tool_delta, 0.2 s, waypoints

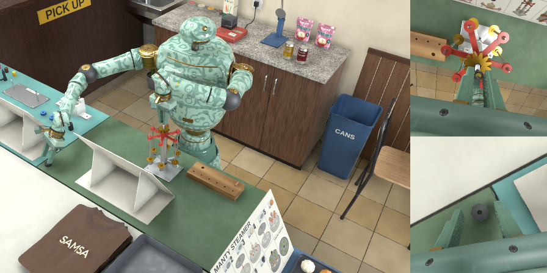R -656 1305 1383, -38 87 -31, -66 -3 75, 49. L -117 1065 1392, 1 100 0, -84 1 54, 15. Base. Camera 1356, 4 63 77, 100 -6 0

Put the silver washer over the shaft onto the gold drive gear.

R500500500 L500498517501500500485 B500500500
